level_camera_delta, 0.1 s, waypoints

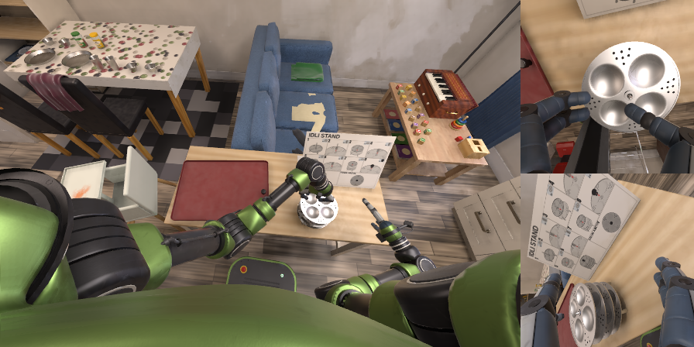R 470 796 251, -8 57 82, 55 71 -44, 126, tips 0 -75 146, 12 74 147, -12 74 147. L 234 803 321, -2 100 2, 94 2 -34, 41, tips 0 30 129, 12 -28 131, -12 -29 130. Base. Camera 971, 0 87 49, 100 0 0

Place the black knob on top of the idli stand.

R500500500500500500500 L471493514501514502501t500500500i500500500m500499500 B500500500
